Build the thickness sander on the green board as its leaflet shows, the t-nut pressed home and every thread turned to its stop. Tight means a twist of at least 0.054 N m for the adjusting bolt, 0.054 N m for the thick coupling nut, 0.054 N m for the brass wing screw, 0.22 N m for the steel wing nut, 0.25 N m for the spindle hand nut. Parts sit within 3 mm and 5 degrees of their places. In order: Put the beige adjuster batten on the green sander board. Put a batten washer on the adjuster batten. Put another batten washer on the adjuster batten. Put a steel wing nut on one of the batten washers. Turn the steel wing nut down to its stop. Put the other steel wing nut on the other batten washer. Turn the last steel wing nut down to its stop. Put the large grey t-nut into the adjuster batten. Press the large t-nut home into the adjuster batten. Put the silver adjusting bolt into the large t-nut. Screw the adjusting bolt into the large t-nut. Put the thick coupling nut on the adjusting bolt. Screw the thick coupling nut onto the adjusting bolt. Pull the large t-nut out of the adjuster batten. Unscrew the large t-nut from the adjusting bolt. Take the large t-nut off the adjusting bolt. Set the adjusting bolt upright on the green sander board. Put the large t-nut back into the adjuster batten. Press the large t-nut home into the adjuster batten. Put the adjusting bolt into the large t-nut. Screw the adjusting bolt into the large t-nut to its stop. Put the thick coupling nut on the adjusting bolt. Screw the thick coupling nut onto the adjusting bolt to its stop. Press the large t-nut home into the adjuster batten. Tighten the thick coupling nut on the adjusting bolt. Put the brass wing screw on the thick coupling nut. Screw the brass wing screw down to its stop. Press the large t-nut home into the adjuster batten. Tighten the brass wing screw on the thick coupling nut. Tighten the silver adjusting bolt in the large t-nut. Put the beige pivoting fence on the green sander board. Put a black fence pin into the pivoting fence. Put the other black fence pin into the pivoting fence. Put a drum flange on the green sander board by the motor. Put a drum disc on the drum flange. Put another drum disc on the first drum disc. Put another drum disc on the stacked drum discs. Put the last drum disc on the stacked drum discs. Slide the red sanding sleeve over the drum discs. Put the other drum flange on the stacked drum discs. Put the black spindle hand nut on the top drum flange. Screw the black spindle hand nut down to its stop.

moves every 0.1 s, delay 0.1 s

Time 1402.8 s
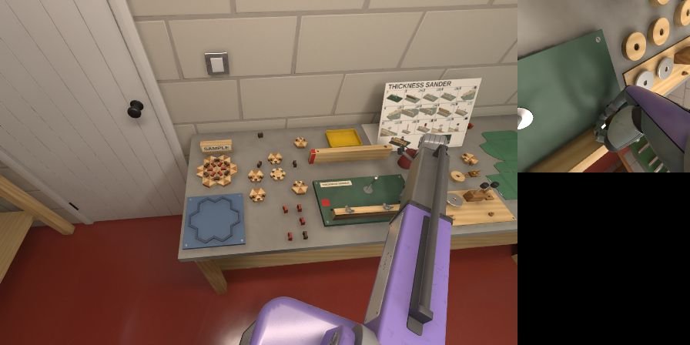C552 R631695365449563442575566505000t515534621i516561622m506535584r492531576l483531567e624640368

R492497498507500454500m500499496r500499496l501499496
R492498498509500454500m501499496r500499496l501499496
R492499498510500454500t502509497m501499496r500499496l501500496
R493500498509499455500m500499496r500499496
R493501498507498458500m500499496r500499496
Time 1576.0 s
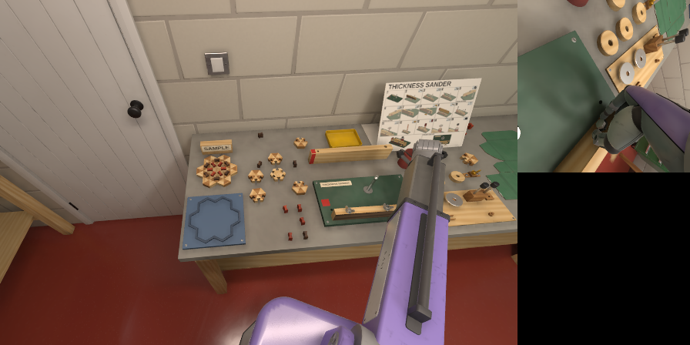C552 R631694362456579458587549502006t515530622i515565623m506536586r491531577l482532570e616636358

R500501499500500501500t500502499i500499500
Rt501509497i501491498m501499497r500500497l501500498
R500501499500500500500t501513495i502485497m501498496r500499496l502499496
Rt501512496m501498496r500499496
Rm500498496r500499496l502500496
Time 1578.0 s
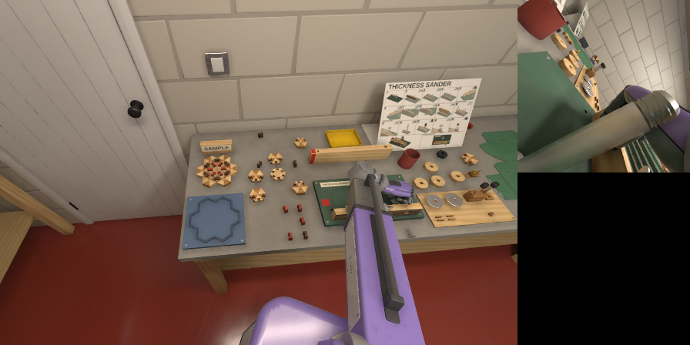C552 R629695362543583464589455503000t515535622i516564622m507533573r492529566l483531558e576657353

R506498499498500531500i501500500
R508497500497500539500i500501500
R508497500497500541500t500497500i500503500
R508499500497501542500t499492500i499505500m500501503r500500503l500500502
R507499500497501540500t500492500m500501507
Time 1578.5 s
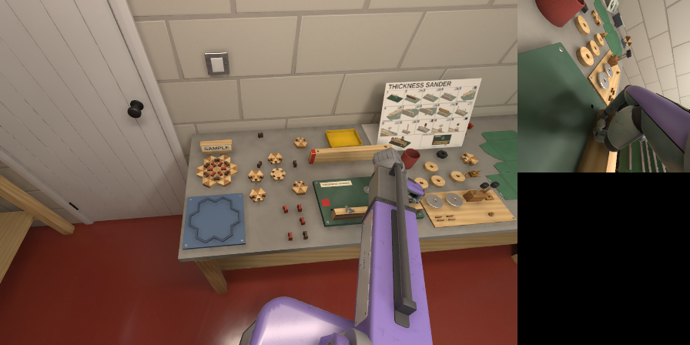C552 R630695362500592460600502503002t515532622i516566623m507533573r492528567l483531559e593642355

R505499500499500527500t500495500m500502506r499500503l499501508
Rm499502509r499502506l499501506
Rt500501500i500499500m499502507
Ri500499500r500502505l500501502
Rm500501503l500501505
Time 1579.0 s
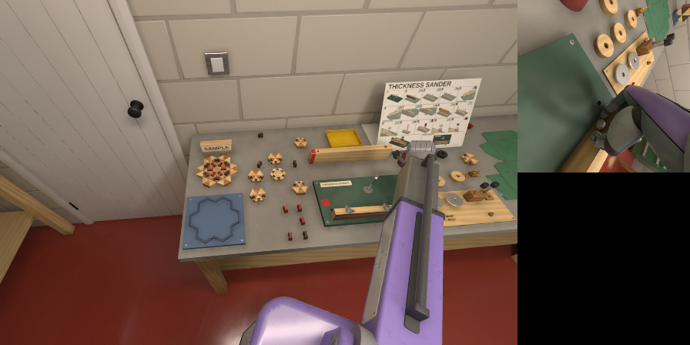C552 R631694362465584458592539503012t515526622i515570623m506535584r491530574l482532566e611636357

R501500499499500504500t500503500r500501503
R502501499499500511500t500505500i500497500
R502500500499500513500i500494500
Rt500504500i501493499
R501500499t500504500i500498500
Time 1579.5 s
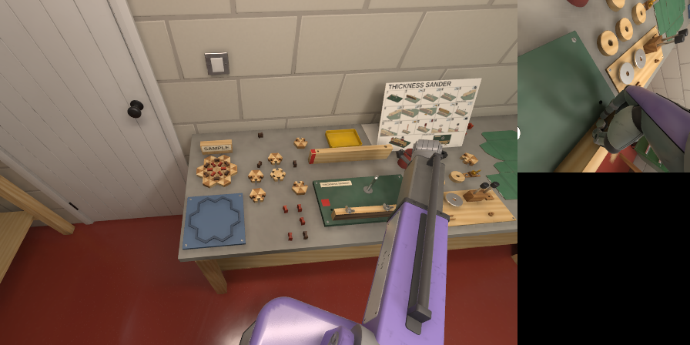C552 R631694362457579458587549502006t515530622i515566623m506536586r492531578l482532570e616636358

Rt500501499r500501500
R499500499501500491500t501505498i501496499m500499498r500500498l501500499
R495499499502500473500t501509497i501490498m500498496r500499496l501499496
R492499498503500459500t501512496i502488497m500498496l502499496
R491499498504500452500t501512496m500498496r500499496l502499496
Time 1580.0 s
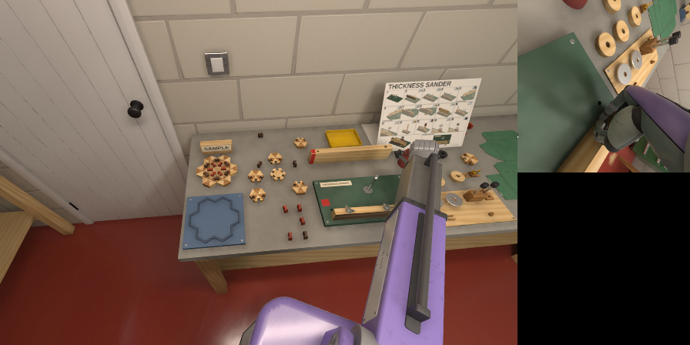C552 R631694362467585458593537502000t515534621i516562622m506535585r492531576l482532568e609637357

R491500498504499451500m500498496r500499496l502500496
R491502498504499451500m500499496r500499496l501499496
R493502499503499461500m500499496r500499496l501499496
R496501500502499478500m501499496r500499496l500499496
Ri501488497m501499496r500499496
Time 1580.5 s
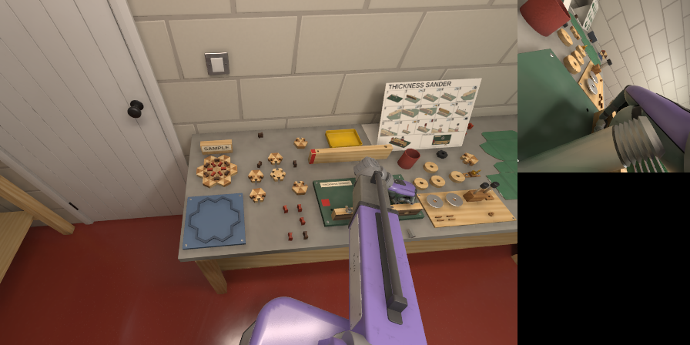C552 R630695362538585463592460503000t515535621i516563622m506533579r492529571l484530562e578654353

Rt502510497m500499496r500499496
Rm500499496r500500496l500501498
Rt501507497i501491498m500500498r500500498l500501499
Rt500503499i500497499m500500501r500500501l500500501
R501499499500500503500t500499500i500501500m500500502l500500501
